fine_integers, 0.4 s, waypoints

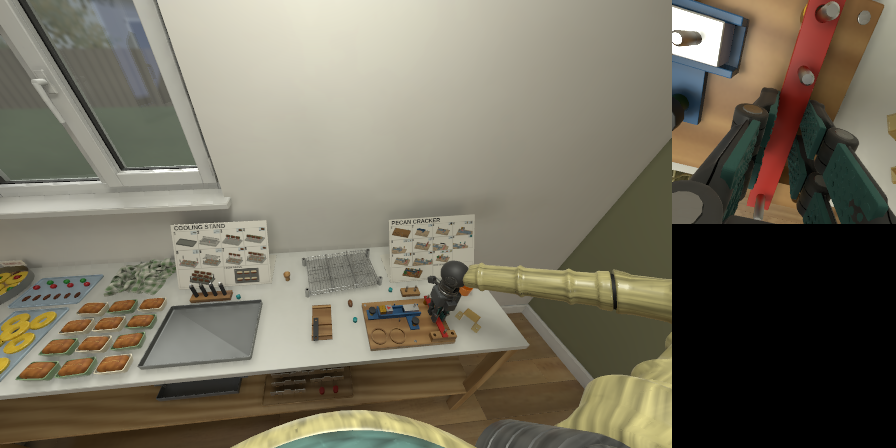R 485 -545 65, -1 0 -100, -21 -98 0, 19. Base. Camera 133 -27 865, 77 -24 -60, -30 -95 0
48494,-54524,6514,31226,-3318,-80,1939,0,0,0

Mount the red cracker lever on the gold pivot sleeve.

48540,-54497,6457,31214,-3316,52,3439,5,1,0
